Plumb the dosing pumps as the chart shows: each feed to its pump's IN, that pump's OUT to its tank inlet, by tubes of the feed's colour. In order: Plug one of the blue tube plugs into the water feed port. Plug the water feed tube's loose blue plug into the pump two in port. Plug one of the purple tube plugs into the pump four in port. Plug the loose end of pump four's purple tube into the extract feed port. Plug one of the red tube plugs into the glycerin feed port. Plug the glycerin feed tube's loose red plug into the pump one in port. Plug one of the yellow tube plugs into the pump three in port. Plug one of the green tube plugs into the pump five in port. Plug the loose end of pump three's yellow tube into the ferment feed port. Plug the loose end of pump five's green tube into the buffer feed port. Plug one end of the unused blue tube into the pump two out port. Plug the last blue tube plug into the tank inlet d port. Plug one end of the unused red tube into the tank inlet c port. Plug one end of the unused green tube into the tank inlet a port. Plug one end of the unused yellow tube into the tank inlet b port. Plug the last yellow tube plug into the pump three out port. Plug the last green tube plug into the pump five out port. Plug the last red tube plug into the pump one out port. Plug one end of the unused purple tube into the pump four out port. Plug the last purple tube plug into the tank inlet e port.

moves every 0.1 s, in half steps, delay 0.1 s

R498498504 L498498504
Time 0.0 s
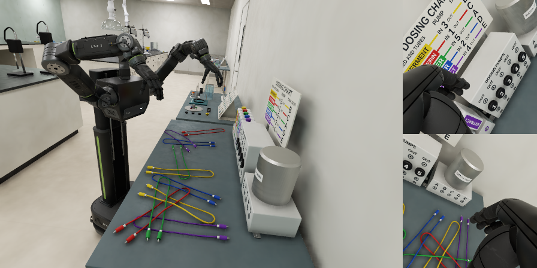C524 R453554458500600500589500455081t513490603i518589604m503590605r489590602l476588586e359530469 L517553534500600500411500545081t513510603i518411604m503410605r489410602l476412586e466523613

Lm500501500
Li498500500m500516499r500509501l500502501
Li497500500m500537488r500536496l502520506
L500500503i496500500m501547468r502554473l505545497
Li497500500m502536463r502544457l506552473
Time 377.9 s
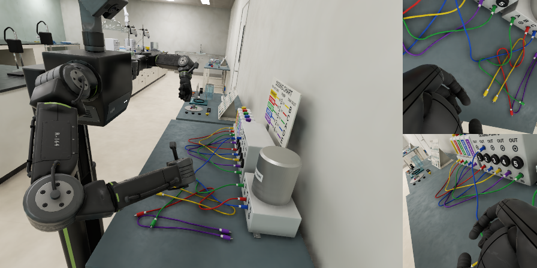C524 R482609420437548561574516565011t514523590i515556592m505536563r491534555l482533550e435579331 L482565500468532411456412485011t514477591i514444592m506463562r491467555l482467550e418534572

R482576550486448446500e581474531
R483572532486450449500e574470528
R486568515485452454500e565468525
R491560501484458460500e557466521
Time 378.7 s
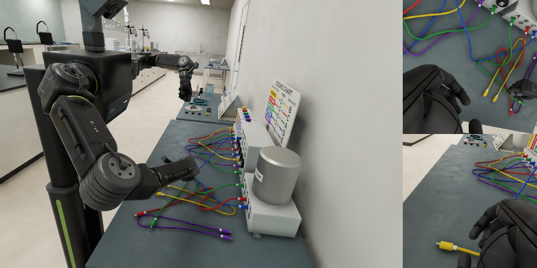C524 R479633428451586517532499595011t514523590i515556592m505536563r491534555l482533550e457570340 L482565500468532411456412485011t514477591i514444592m506463562r491467555l482467550e418534572

Re511492505
R499504496499496496500
hold
hold
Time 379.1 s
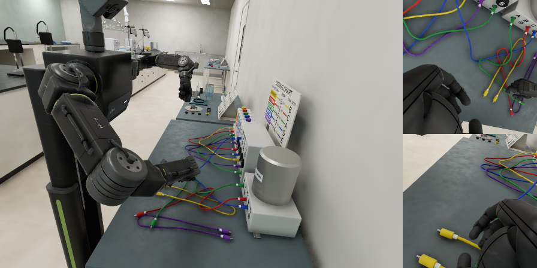C524 R480636427456589511524500597011t514523590i515556592m505536563r491534555l482533550e460568341 L482565500468532411456412485011t514477591i514444592m506463562r491467555l482467550e418534572

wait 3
R498498497
R498498494
hold
hold
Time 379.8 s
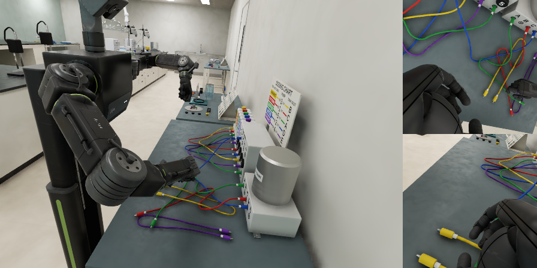C524 R480636426456589511524500597011t514523590i515556592m505536563r491534555l482533550e459568341 L482565500468532411456412485011t514477591i514444592m506463562r491467555l482467550e418534572

hold
hold
R497516500
R498534501
R498548501
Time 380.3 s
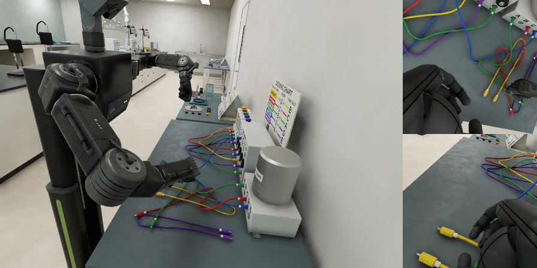C524 R480637426456589511524500597011t514523590i515556592m505536563r491534555l482533550e459569341 L481565500468532411456412485011t514477591i514444592m506463562r491467555l482467550e418534572

R500550500500500500500
R499544498
R499532498
R497518500
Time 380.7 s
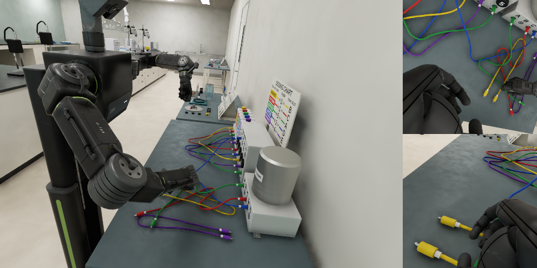C524 R480645426455589511524500597011t514523590i515556592m505536563r491534555l482533550e459573344 L482565500468532411456412485011t514477591i514444592m506463562r491467555l482467550e418534572

hold
hold
hold
R488504501
R477512502499502498500
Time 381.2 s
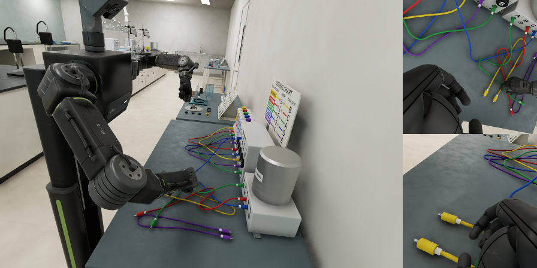C524 R480647427456589511524500597011t514523590i515556592m505536563r491534555l482533550e458575345 L481565500468532411456412485011t514477591i514444592m506463562r491467555l482467550e418534572

R466520504499502496500e495502496
R462524505498502494500 L496498498
R465526506498502494500
R471526504
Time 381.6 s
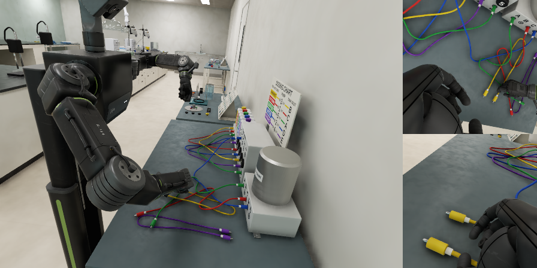C524 R475650427458590511525500597011t514523590i515556592m505536563r491534555l482533550e458575344 L481565500468532411456412485011t514477591i514444592m506463562r491467555l482467550e418534572

R480526502
R488524501t500503500i500497500
R494520499t500503499i500497499m500500499l501500499
R499514498t500502500i500498500l501500500
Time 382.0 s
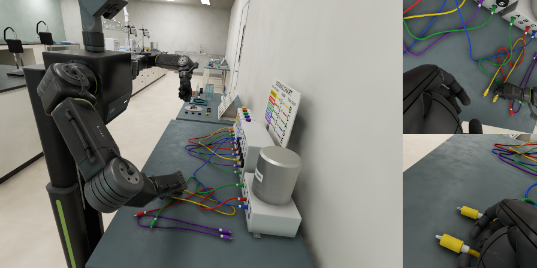C524 R472655428459591511526500597010t514523590i515556592m505536563r491534555l482533550e456577345 L481565500468532411456412485011t514477591i514444592m506463562r491467555l482467550e418534572

R499508498t500502499i500497499l500500499
Rt501506498i501493497m500500498r500501498l500500498
Rt500499500i500499500m500500501r500500501l500501500
Rt500503499i500497499m500500499r500500499l500500499
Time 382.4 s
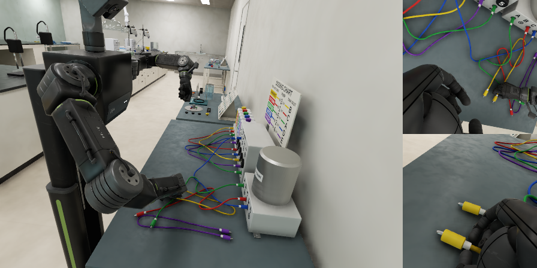C524 R472657428459591511526500597004t515527589i515551591m505536561r491534554l482533549e456578345 L481565500468532411456412485011t514477591i514444592m506463562r491467555l482467550e418534572

Rt500498502i500500502m500500501r500500501l500500501
Rt500502501i500497501r500500501
Rt500503501i500497501
Rt500505500i501495500
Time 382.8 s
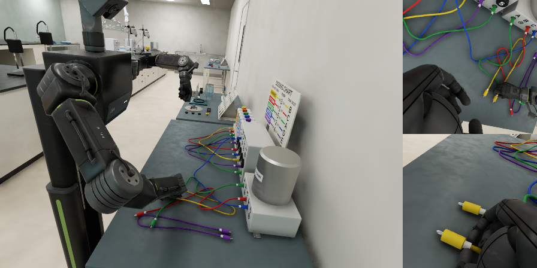C524 R472657428459591511526500597002t515528590i515549591m506536562r492534555l482533550e456578345 L481565500468532411456412485011t514477591i514444592m506463562r491467555l482467550e418534572

Ri501495500
Rt500504500i501495500
Rt500504500i501495499
Rt500505499i501494498
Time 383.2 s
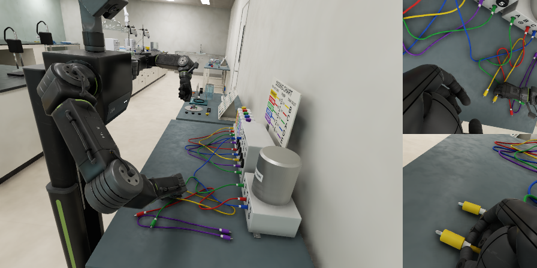C524 R472657428459591511526500597000t515531591i516545593m506536562r492534555l482533550e456578345 L481565500468532411456412485011t514477591i514444592m506463562r491467555l482467550e418534572

Rt500504497i500495497
Rt500509494i501490493m500500498r500500498l501500498
Rt501514491i502487490m500500497
Rr500500497
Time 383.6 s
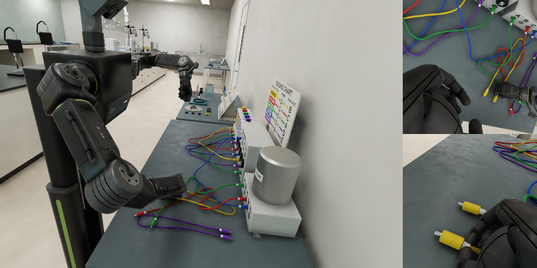C524 R472657428459591511526500597000t515531591i516545593m506536561r492534555l482533550e456578345 L481565500468532411456412485011t514477591i514444592m506463562r491467555l482467550e418534572

Ri502487492m500500497l501500498
R499500498t501510495i502490495m500500497r500500498
Rt500507497i501493497r500500498l500500498
Rm500500497r500500498l500500498
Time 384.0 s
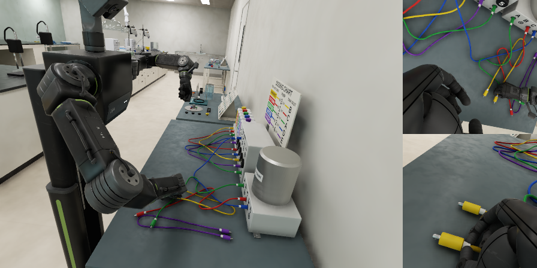C524 R472657428459591511526500597000t515531591i516544592m506536558r492534552l483533547e456578345 L481565500468532411456412485011t514477591i514444592m506463562r491467555l482467550e418534572

R497492500r500500498
R497484500i501493496m500500498r500500498l500501498
R497470500m500501498r500500498
R499460498r500501498
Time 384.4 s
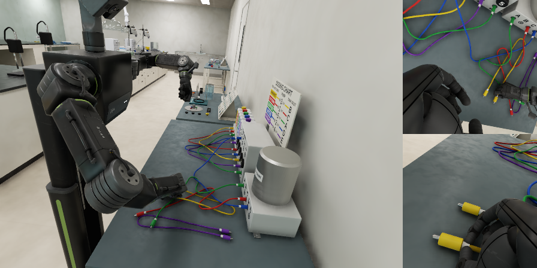C524 R472656428459591510526500597000t515531591i517544593m506536555r492533550l482533545e456578345 L481565500468532411456412485011t514477591i514444592m506463562r491467555l482467550e418534572

R499450498l500501499
R497446500m500501499
R497460500r500501499l500501499
Rt500508495i500492495
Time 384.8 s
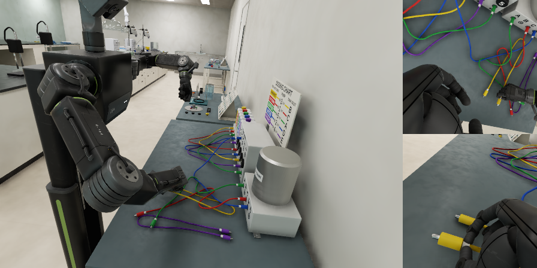C524 R472648428459591511526500597000t515531591i518544593m506538553r492534548l482534543e457574342 L481565500468532411456412485011t514477591i514444592m506463562r491467555l482467550e418534572

R499492498t500507496i500493496
Ri500493496r499501499
hold
hold
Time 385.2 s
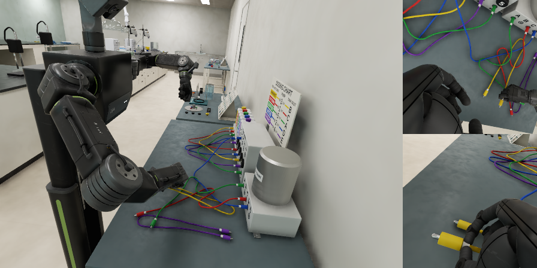C524 R472645428459591510526500597000t516531591i518544592m506538553r492535547l482535543e457573341 L481565500468532411456412485011t514477591i514444592m506463562r491467555l482467550e418534572

Rr500501500
hold
R497498500
R506482501
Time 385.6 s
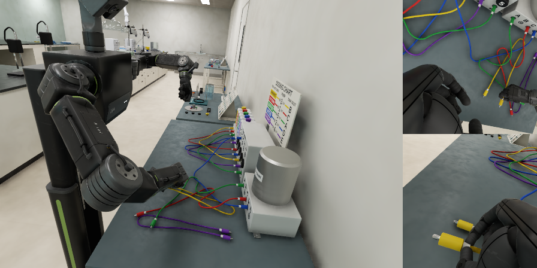C524 R472645428459591511526500597000t515530591i516544592m506538552r491536547l482535543e457573341 L481565500468532411456412485011t514477591i514444592m506463562r491467555l482467550e418534572

R517462503500502500500e512476496
R528452505499514498500
R538456505497528500500
R542466507496540501500
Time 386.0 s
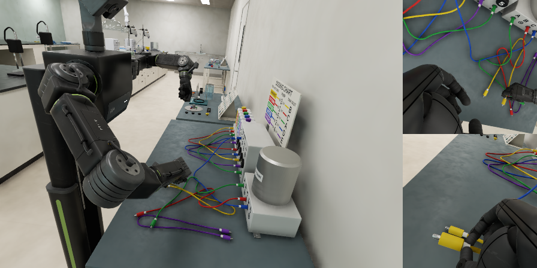C524 R475640429460591512530501595000t515530591i516544592m506538552r491536547l482535543e458570341 L481565500468532411456412485011t514477591i514444592m506463562r491467555l482467550e418534572

R545476507494544502500
R545480507494546502500
R543484506494546502500
R542488504496546501500
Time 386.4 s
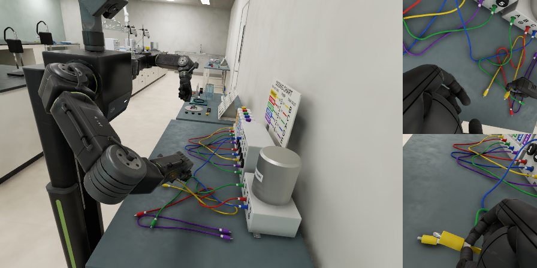C524 R483636430463591518553505585000t515530591i516544592m506538552r491536547l482535543e460566340 L481565500468532411456412485011t514477591i514444592m506463562r491467555l482467550e418534572

R541490505497548502500
R538492505495548503500
R538492505495548503500
R538494505495546503500
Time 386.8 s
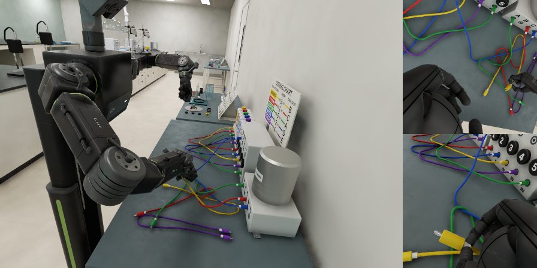C524 R491634432467591526574508567000t515530591i516544592m506538552r491536547l482535543e459567340 L481565500468532411456412485011t514477591i514444592m506463562r491467555l482467550e418534572

R538494505497546502500t501508496e498522511
R537496503497548502500i502493495
R537496503498548504500t501509496i502492495
R534496503498548504500t500509495
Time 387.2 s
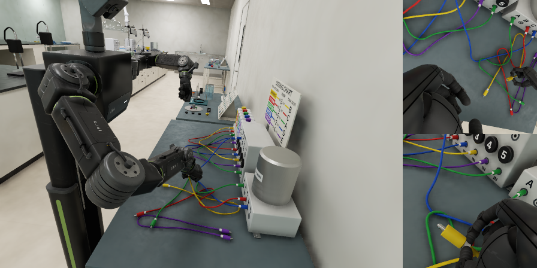C524 R498633433473591532589511543000t516531591i519544592m506538552r491536547l482535543e458571342 L481565500468532411456412485011t514477591i514444592m506463562r491467555l482467550e418534572

R534496503496546505500t499509496
R534496503496546505500t500507497i501493496
R532496504498546504500
R531498502499546506500
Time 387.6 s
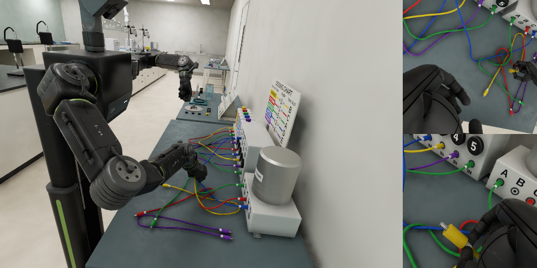C524 R504633434479591537597515517000t515531591i516544593m506538552r491536547l482535543e458576345 L481565500468532411456412485011t514477591i514444592m506463562r491467555l482467550e418534572

R531500502499546506500
R531500502499546506500t501508496
R531500502499546506500e513516535
R530500501499546506500i502492495e513514535
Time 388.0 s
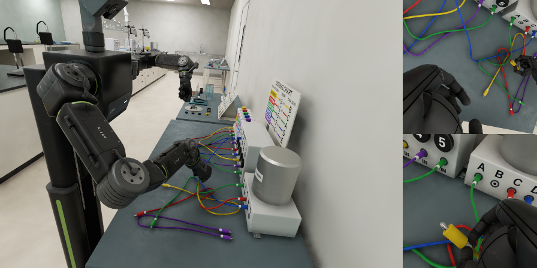C524 R510633435487590541598519490000t515531591i516544593m506538552r491536547l482535543e459580350 L481565500468532411456412485011t514477591i514444592m506463562r491467555l482467550e418534572

R530498501501546504500e514514537
R529500499501548504500t501509496e512516538
R527500500501546504500
R527500500501546504500t501509495i502491494
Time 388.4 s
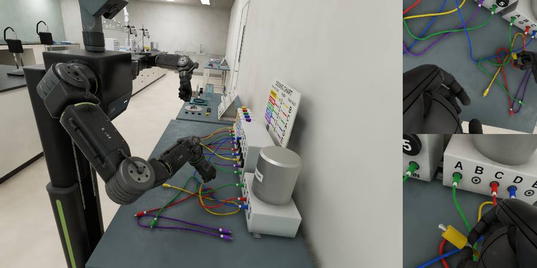C524 R516633435495590544590522464000t515531591i516544593m506538552r491536547l482535543e461583356 L481565500468532411456412485011t514477591i514444592m506463562r491467555l482467550e418534572

R526500499501546504500e518506539
R526500499502546506500e523494535
R525500497503546505500t500507497i501493496e526490533
R525500497503546505500e535474529
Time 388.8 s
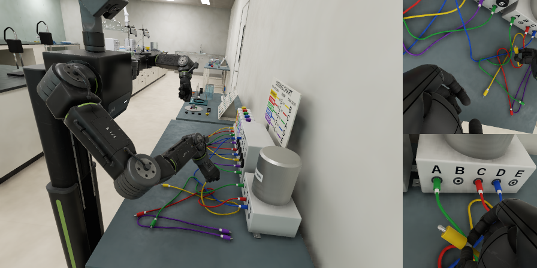C524 R521633435504589545576526441000t515531591i516544592m506538552r491536547l482535543e464584362 L481565500468532411456412485011t514477591i514444592m506463562r491467555l482467550e418534572

R522502497502546503500e546456526
R523502494502546503500t501508496e551442527
R523504491503546505500e547442528
R522504489503546505500t501509495i502492494e541450530
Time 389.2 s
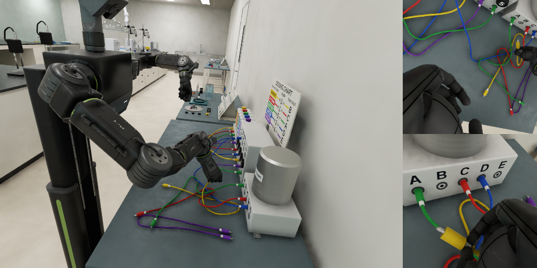C524 R526634435515589544557529423000t515531591i516544593m506538552r491536547l482535543e470578367 L481565500468532411456412485011t514477591i514444592m506463562r491467555l482467550e418534572

R522506489505548504500t501510495i502490494e533460533
R522508489504548502500i502491494e527470535
R521510488504546502500t501508496i502492495e521478537
R519514489505546504500t500507497i501493496e515488538
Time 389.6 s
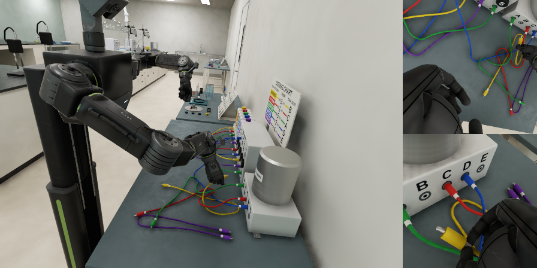C524 R530636434525588541533532411000t515531591i516544592m506538552r491536547l482535543e476570372 L481565500468532411456412485011t514477591i514444592m506463562r491467555l482467550e418534572

R522518489507546503500e511494539
R525524490506546501500e507504544
R527528490506544501500
R529534489504536502500
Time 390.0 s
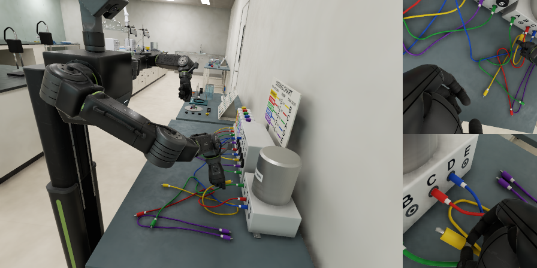C524 R535639432534587536507536407000t515531591i516544593m506538552r491536547l482535543e478569379 L481565500468532411456412485011t514477591i514444592m506463562r491467555l482467550e418534572

R533540488503526500500t501509495i502491494
R533538491502514499500t501510495i502490494
R527530493t501511494i502489493
R517518496t501512493i502488492
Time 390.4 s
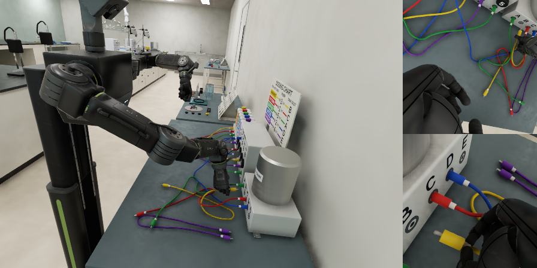C524 R541646430538587532493537407000t515531591i516544593m506538552r491536547l482535543e478572387 L481565500468532411456412485011t514477591i514444592m506463562r491467555l482467550e418535572

Rt501514492i502487491
hold
Rt501512493i502488492
Rt501509496i501491495
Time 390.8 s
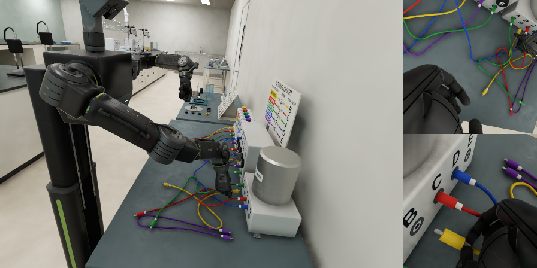C524 R543647430539586532493537408000t515531591i516544592m506538552r491536547l482535543e477573390 L481565500468532411456412485011t514477591i514444592m506463562r491467555l482467550e418535572

Rt500507497i501493496
hold
hold
R507504500
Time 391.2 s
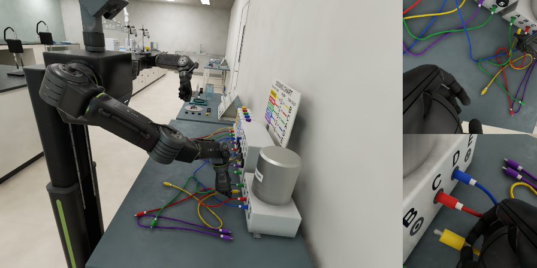C524 R543647430539586532493537408000t515531591i516544593m506538552r491536547l482535543e477573390 L481565500468532411456412485011t514477591i514444592m506463562r491467555l482467550e418535572

R514508502500502500500
R517508503
R514506502t501508496i502492495
R510504500t501510495i502491494
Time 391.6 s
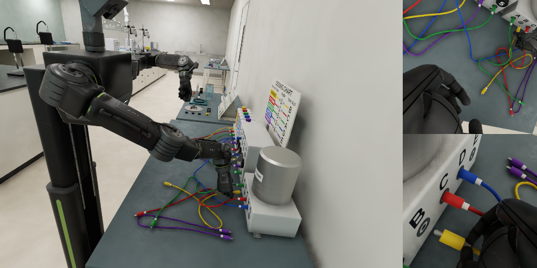C524 R545649431539587532492537408000t515531591i516544593m506538552r491536547l482535543e477573393 L481565500468532411456412485011t514477591i514444592m506463562r491467555l482467550e418535572

Rt501510494i502490493
Rt501511494
Rt502512493i503489492
Rt502513492i503488491
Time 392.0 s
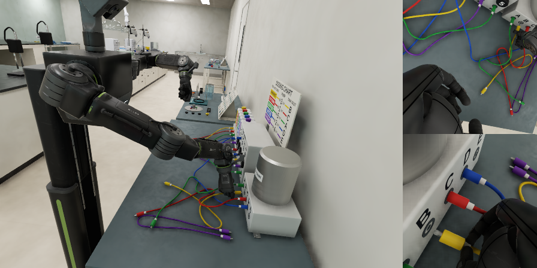C524 R546649431539587531492537408000t515531591i516544592m506538552r491536547l482535543e477574396 L481565500468532411456412485011t514477591i514444592m506463562r491467555l482467550e418535572

Ri503487491
hold
R498498497
R500496497
R502496496
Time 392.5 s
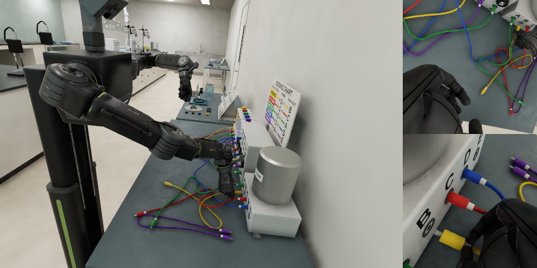C524 R547649431539587531492537407000t515531591i516544592m506538552r491536547l482535543e477574396 L481565500468532411456412485011t514477591i514444592m506463562r491467555l482467550e418535572

R505496497
R509498496500498497500
R512498496499500496500
R515494497
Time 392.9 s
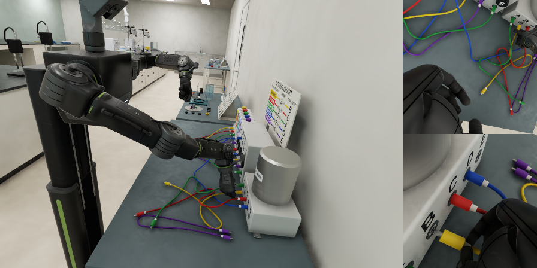C524 R548649431540586532493537407000t515531591i516544592m506538552r491536547l482535543e477573397 L481565500468532411456412485011t514477591i514444592m506463562r491467555l482467550e418535572

R514488500501502494500
R513486501
hold
R508494497
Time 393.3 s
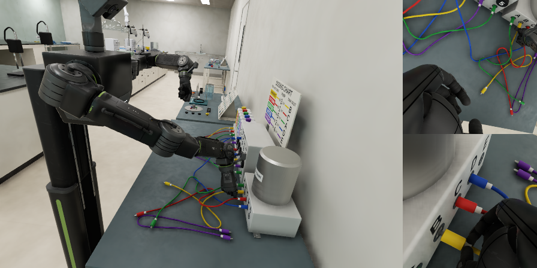C524 R549648431542585531493537408000t515531591i516544592m506538552r491536547l482535543e477573399 L481565500468532411456412485011t514477591i514444592m506463562r491467555l482467550e418535572

hold
hold
R511498495
R514498492
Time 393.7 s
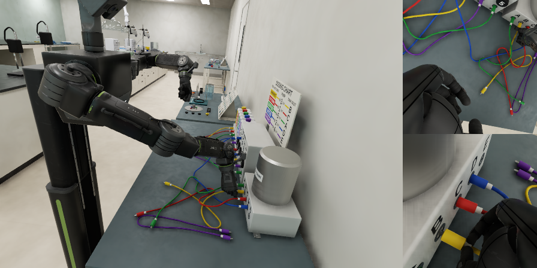C524 R550647431542585531493538408000t515531591i516544592m506538552r491536547l482535543e477573399 L481565500468532411456412485011t514477591i514444592m506463562r491467555l482467550e418535572

R520498490
R523496491
R521498492
R523498491t502513493
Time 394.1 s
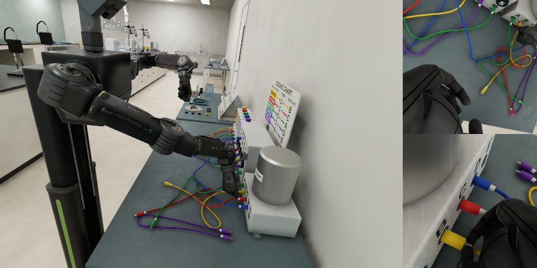C524 R551647431542585531493538408000t514531590i516544592m506538552r491536547l482535543e477572401 L481565500468532411455412485011t514477591i514444592m506463562r491467555l482467550e418535572

hold
Ri503487492
hold
hold
